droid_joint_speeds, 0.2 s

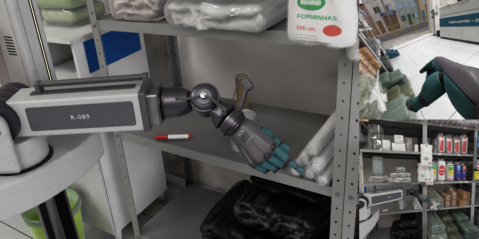R joints -29 90 6 -39 -44 113, 665 270 886, 55 53 -64, 67 -74 -4, 48, tips 15 2 123, 15 93 121, 6 36 86, -9 32 78, -18 32 70. Torso joints 507. Camera 978 -491 1400, -56 70 -44, 81 58 -11

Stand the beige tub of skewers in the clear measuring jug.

[-0.44, -0.03, 0.012, -0.44, -0.06, -0.41, 0.52, 0.000, 0.012, 0.001, -0.001, -0.023, 0.006, -0.001, -0.006, -0.002, 0.000, 0.000, 0.000, 0.000, 0.000, 0.000, 0.000]
